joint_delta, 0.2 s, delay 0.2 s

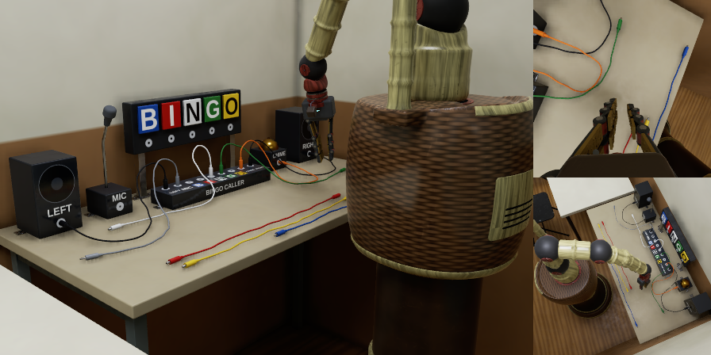R joints 14 8 82 60 -24 30 64, 517 -179 897, -1 -21 -98, -84 -53 12, 20. Torso joints 394. Base. Camera -696 1089 1308, 73 -62 -27, -65 -76 0

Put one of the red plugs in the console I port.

R535445570564573406625500 B500500500
